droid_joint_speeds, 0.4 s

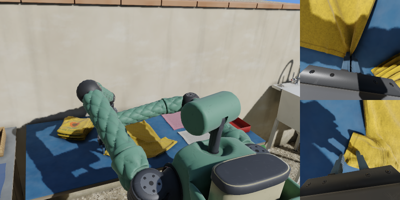R joints 95 5 -100 95 86 -80 90, 699 238 816, 14 0 -99, 0 -100 0, 36. L joints 115 13 -146 68 137 -60 29, 981 157 823, 0 0 -100, 0 100 0, 3. Torso joints 521. Base. Camera -539 533 1736, 83 -37 -41, -39 -92 5

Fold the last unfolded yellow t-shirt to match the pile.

[0.01, 0.05, -0.02, 0.05, 0.00, 0.03, 0.00, 0.75, 0.00, 0.00, 0.00, 0.00, 0.00, 0.00, 0.00, 1.00, 0.001, 0.000, 0.000, 0.000]
